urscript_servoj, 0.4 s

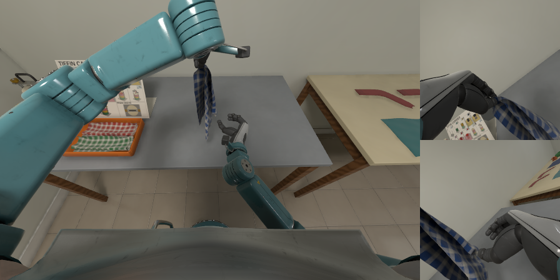R joints 6 7 -40 116 -55 -56 138, 500 -59 213, 82 53 -21, 55 -84 0, 34, tips 15 22 124, 21 71 125, 4 72 125. L joints 87 12 -67 104 23 -109 74, 552 30 397, 37 6 -93, -92 -14 -38, 0, tips 17 -47 122, 22 -58 127, 5 -48 123. Torso joints 347. Base. Head 0 55. Camera 127 0 612, 57 0 -82, 0 -100 0
servoj([0.1086, 0.1203, -0.7030, 2.0166, -0.9556, -0.9735, 2.4093]) # right
rq_move(165) # right
set_thumb([0.015, 0.022, 0.124]) # right
set_index([0.021, 0.071, 0.125]) # right
set_middle([0.004, 0.072, 0.125]) # right
servoj([1.5171, 0.2035, -1.1659, 1.8175, 0.4034, -1.8999, 1.2906]) # left
rq_move(255) # left
set_thumb([0.017, -0.047, 0.122]) # left
set_index([0.022, -0.058, 0.127]) # left
set_middle([0.005, -0.048, 0.123]) # left
set_torso([0.347])
set_base([0.000, 0.000, 0.0000])
set_head([0.0008, 0.9613])

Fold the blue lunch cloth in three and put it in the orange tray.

servoj([0.1283, 0.1128, -0.7306, 2.0094, -0.9855, -1.0277, 2.4324]) # right
rq_move(164) # right
set_thumb([0.015, 0.022, 0.125]) # right
servoj([1.5425, 0.1978, -1.1905, 1.8016, 0.4287, -1.8913, 1.3249]) # left
set_thumb([0.019, -0.069, 0.110]) # left
set_index([0.019, -0.034, 0.115]) # left
set_middle([0.005, -0.044, 0.121]) # left
set_head([0.0008, 0.9597])
